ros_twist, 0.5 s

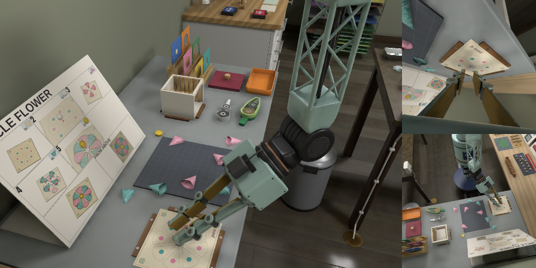R 818 142 43, 66 47 -58, -58 81 0, 28. Camera 656 559 666, 22 -75 -62, -96 -28 1

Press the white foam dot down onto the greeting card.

twist: {linear: {x: 0.013, y: -0.020, z: -0.020}, angular: {x: 0.00, y: 0.00, z: 0.00}}
gripper: {position: 0.028}
